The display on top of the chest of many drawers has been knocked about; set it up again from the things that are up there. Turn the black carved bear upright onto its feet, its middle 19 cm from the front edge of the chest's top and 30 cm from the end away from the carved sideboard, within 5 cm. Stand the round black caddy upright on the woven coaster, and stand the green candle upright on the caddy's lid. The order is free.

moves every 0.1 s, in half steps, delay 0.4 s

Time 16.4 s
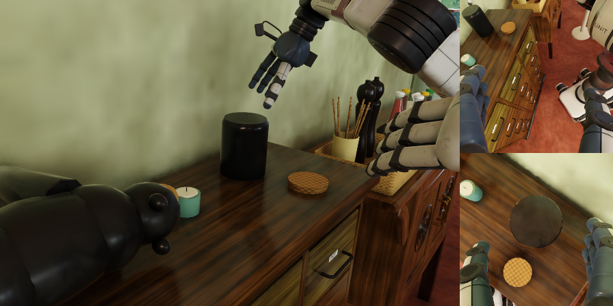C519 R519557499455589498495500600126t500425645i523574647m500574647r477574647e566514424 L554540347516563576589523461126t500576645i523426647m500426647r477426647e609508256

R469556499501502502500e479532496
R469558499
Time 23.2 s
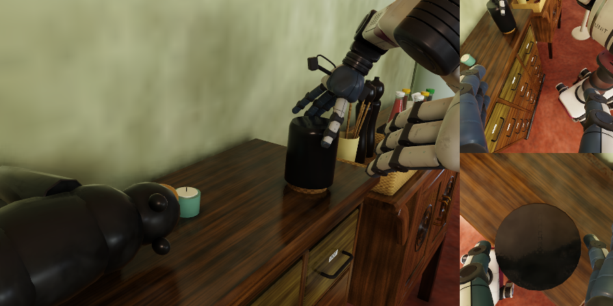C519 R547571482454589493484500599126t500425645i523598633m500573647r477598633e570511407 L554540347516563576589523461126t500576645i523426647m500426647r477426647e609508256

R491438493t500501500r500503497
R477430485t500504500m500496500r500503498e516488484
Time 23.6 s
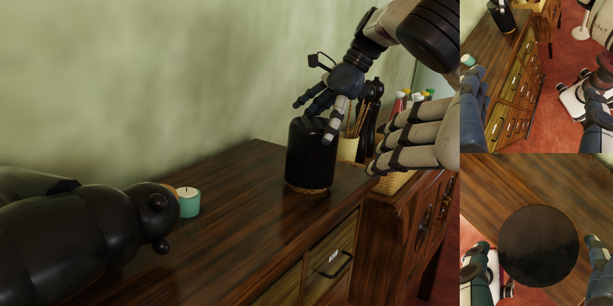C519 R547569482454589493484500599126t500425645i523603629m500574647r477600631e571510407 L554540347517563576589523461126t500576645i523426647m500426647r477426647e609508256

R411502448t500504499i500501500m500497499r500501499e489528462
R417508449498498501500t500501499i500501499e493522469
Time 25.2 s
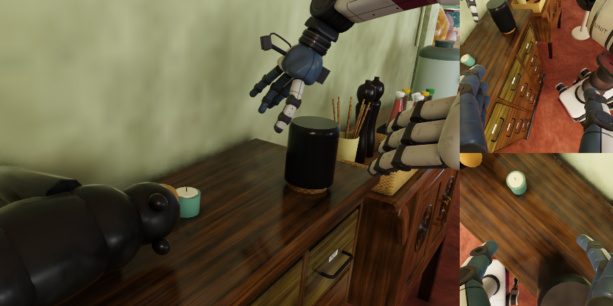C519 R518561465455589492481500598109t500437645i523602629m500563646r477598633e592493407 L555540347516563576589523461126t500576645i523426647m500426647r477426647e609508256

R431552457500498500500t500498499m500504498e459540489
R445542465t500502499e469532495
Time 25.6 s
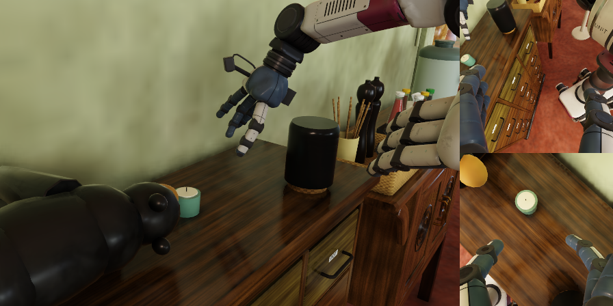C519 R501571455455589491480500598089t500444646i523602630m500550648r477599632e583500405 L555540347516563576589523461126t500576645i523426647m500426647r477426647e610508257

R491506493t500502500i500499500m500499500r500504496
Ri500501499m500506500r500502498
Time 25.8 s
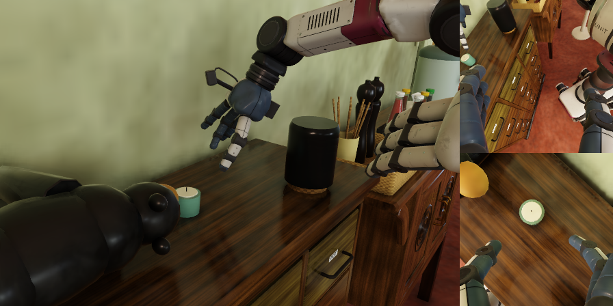C519 R494576450455589490479500598093t500442645i523603629m500553647r477599633e578504404 L554540346516563576589523461126t500576645i523426647m500426647r477426647e610508256

Rr500505496
hold
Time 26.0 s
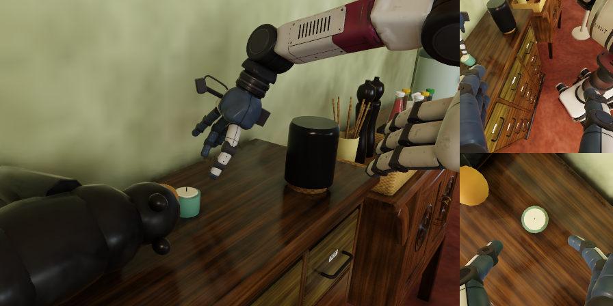C519 R491578448455589490479500598087t500445645i523603629m500549647r477598633e576507403 L554540347516563576589523461126t500576645i523426647m500426647r477426647e609508257

Rr500504496
Rr500503497
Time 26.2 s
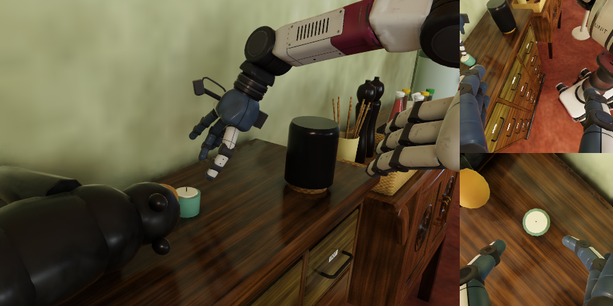C519 R490579448455589490479500598080t500448645i523600631m500546647r477598633e575507403 L554540346516563576589523461126t500576645i523426647m500426647r477426647e609508257

R499500503r500503497
hold
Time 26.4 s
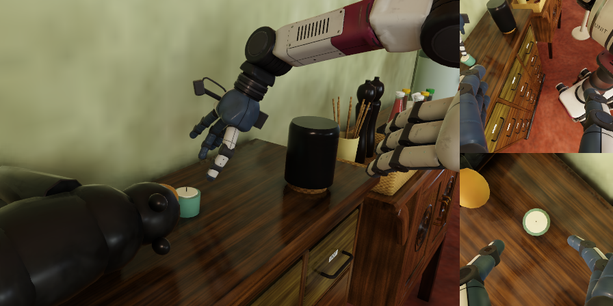C519 R490579448454588490479500598088t500446645i523603629m500551647r477599633e575507403 L554540347516563576589523461126t500576645i523426647m500426647r477426647e609508257

hold
hold
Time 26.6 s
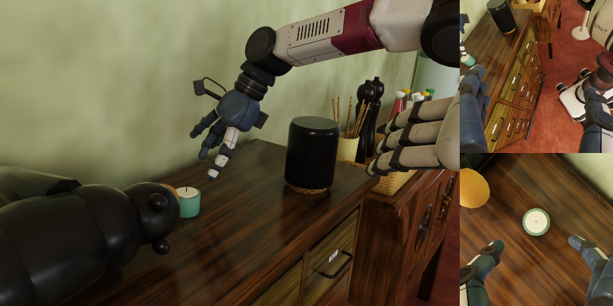C519 R490579448454588490479500598088t500447645i523603629m500552647r477600632e575507403 L554540347516563576589523461126t500576645i523426647m500426647r477426647e609508257

R492514498r500504496
R485530497
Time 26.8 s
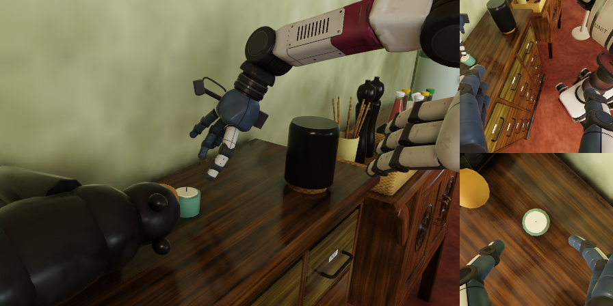C519 R490579448454588490479500598088t500447645i523603629m500552647r477599632e575507403 L554540346516563576589523461126t500576645i523426647m500426647r477426647e609508257

R476550495
R471560494r500503497
R470558492t500506500i500498502m500491500r500502498
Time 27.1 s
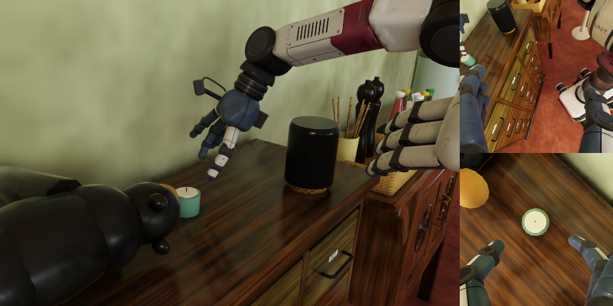C519 R490579448454588490479500598088t500446645i523603629m500552647r477600632e575507403 L554540347516563576589523461126t500576645i523426647m500426647r477426647e609508257

R474548495t500503500i500500501m500497500r500503497e474532504
R479538496t500507500i500499501m500491500r500502498
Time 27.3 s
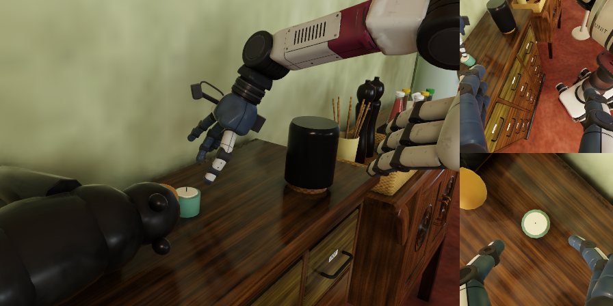C519 R489582448455589490479500598088t500446645i523603629m500552647r477600632e574509404 L554540346516563576589523461126t500576645i523426647m500426647r477426647e609508257

R486528496t500517499i500497503m500476497r500500499
R495516499t500501500i500500499m500496500r500503497
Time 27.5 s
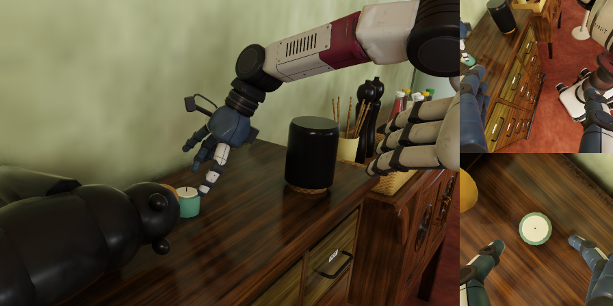C519 R486588447455589490479500598088t500446645i523603629m500552647r477600632e571512405 L554540347516563576589523461126t500576645i523426647m500426647r477426647e609508257

R497504499t500496500i500502498m500509500
Rr500507493
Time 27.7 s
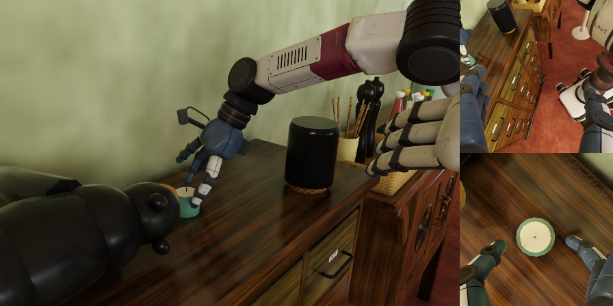C519 R483594446455589490479500598081t500449645i523602630m500547647r477599632e568515406 L554540347516563576589523461126t500576645i523426647m500426647r477426647e609508257

Rt500501500m500493500r500505495
Rt500511500m500488500
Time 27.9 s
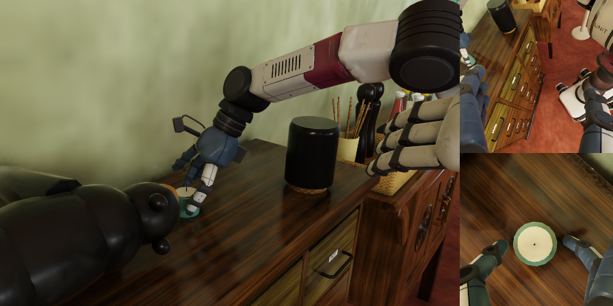C519 R481597446455589490479500598068t500454645i523600631m500539647r477598633e566517406 L554540347516563576589523461126t500576645i523426647m500426647r477426647e609508257

Rt500512500m500488500
Rt500511500m500488500
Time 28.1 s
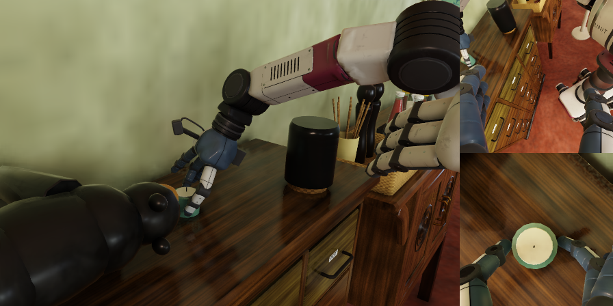C519 R481598446455589490479500598068t500454645i523601631m500540647r477597634e566518406 L554540347516563576589523461126t500576645i523426647m500426647r477426647e609508256

Rt500512500m500488500
Rt500512500m500500499
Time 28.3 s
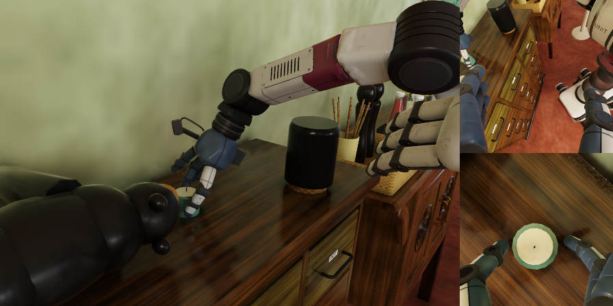C519 R481598446454588490479500598075t500452645i523602629m500544647r477598633e566518406 L554540346516563576589523461126t500576645i523426647m500426647r477426647e609508256

Rt500512497i500498502m500482494r500503497
Rt500523492i500494505m500462484r500501500
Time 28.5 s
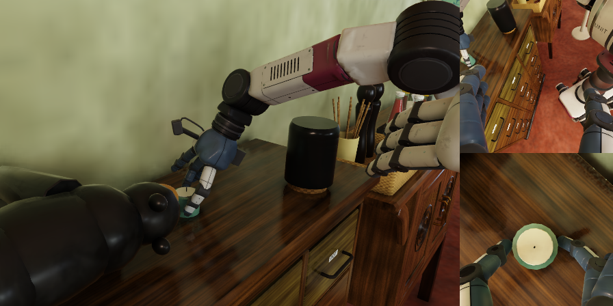C519 R481598446454588490479500598058t500459645i523602629m500535647r477598633e566518406 L554540347516563576589523461126t500576645i523426647m500426647r477426647e609508256

Rt500531487m500447472r500497502
Ri500494505m500450474r500495504
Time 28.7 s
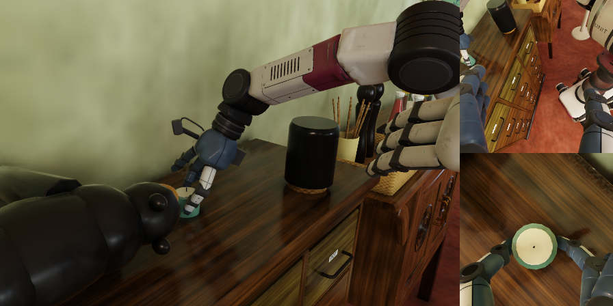C519 R481597446454588490479500598050t500463646i523602629m500531647r477598633e566518406 L554540347516563576589523461126t500576645i523426647m500426647r477426647e609508256

Rt500533488i500494505m500450474r500494505
Ri500493505r500493505
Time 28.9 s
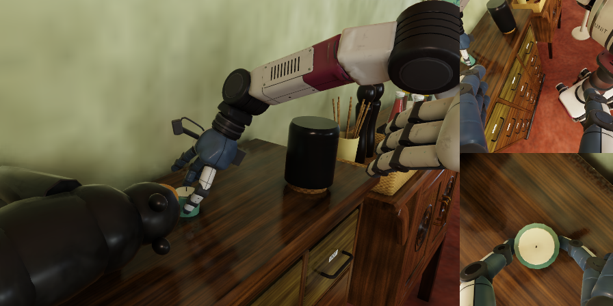C519 R481597446454588490479500598049t500467646i523602629m500533647r477598633e566518406 L554540346516563576589523461126t500576645i523426647m500426647r477426647e609508256

Ri500493505r500496503
R500496500r500497502
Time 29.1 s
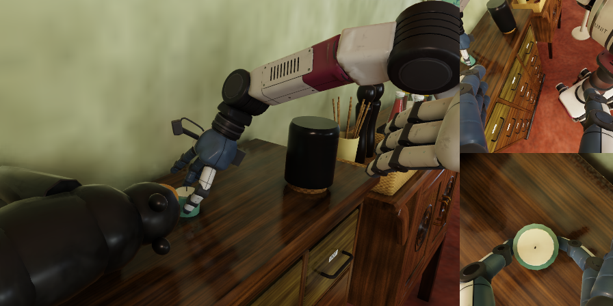C519 R481598446454588490479500598047t500466645i523598633m500531646r477597634e566518406 L554540347517563576589523461126t500576645i523426647m500426647r477426647e609508256

R500478500i500495503r500498501
R503454501
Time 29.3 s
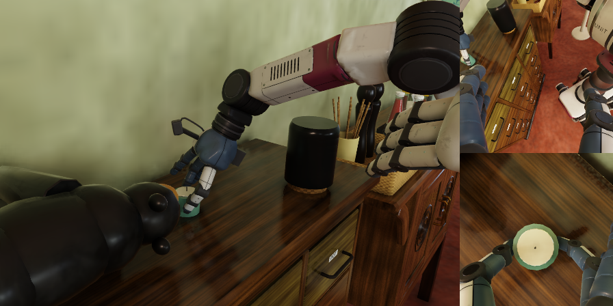C519 R481598446454588490479500598047t500466645i523595635m500531646r477594637e566518406 L554540347516563576589523461126t500576645i523426647m500426647r477426647e609508256

R511430507r500498501
R524416514i500497501r500497502e527466495
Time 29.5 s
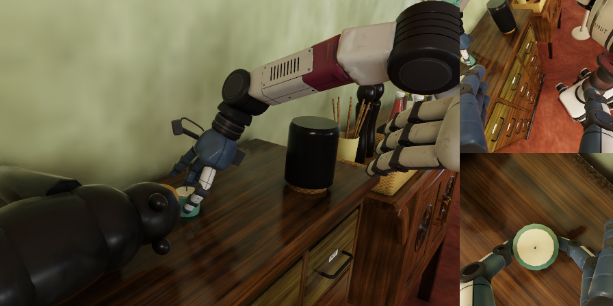C519 R481598446454588490479500598047t500466645i523590639m500531646r477590639e566518406 L554540347516563576589523461126t500576645i523426647m500426647r477426647e609508256

R544414523e535458496
R559420533i500497502r500497501e541452499
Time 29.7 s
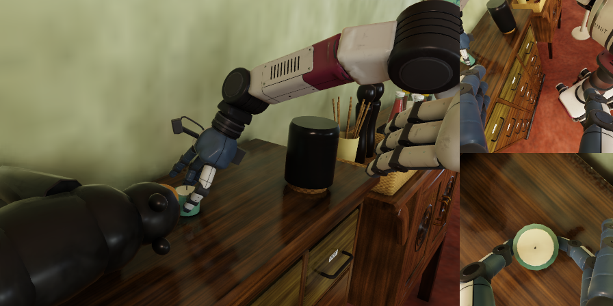C519 R481596446455589490479500598047t500466645i523588640m500531646r477588640e566517406 L554540347517563576589523461126t500576645i523426647m500426647r477426647e609508256

R566424538i500495502r500499500e544452504
R569426538500502500500i500496502r500499500
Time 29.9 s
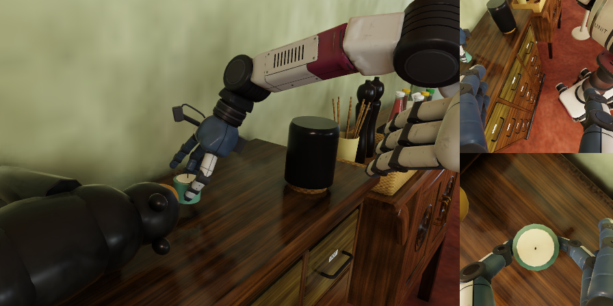C519 R481589447454588490479500598046t500467645i523586642m500531646r477587641e569514406 L554540347517563576589523461126t500576645i523426647m500426647r477426647e609508257

R571428537i500498501r500496502
R572430539i500498501
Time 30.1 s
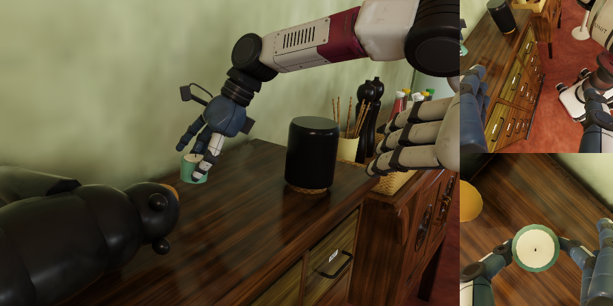C519 R486580449454588490479500598046t500467645i523583643m500530646r477586642e572510405 L554540347517563576589523461126t500576645i523426647m500426647r477426647e609508257

R575436541501502497500
R580446546e542468508
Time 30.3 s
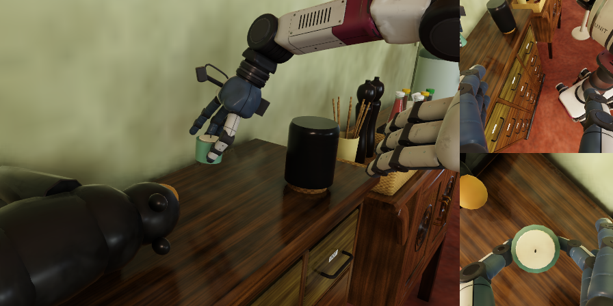C519 R493572453454588490479500598046t500467645i523582644m500530646r477584643e577504406 L554540347517563576589523461126t500576645i523426647m500426647r477426647e609508256

R586462547499502498500e541472511
R591476548e543472514
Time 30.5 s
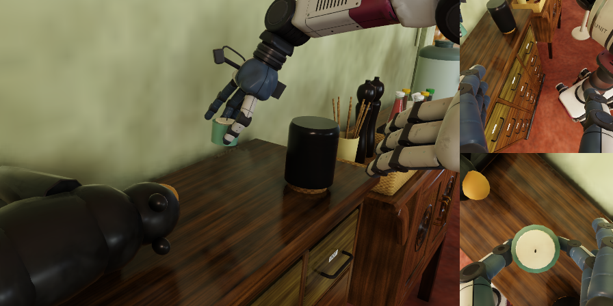C519 R500564457454588491480500598046t500467645i523580645m500530646r477583643e582500406 L554540347517563576589523461126t500576645i523426647m500426647r477426647e609508256

R593490552e542474517
R593502552502502499500
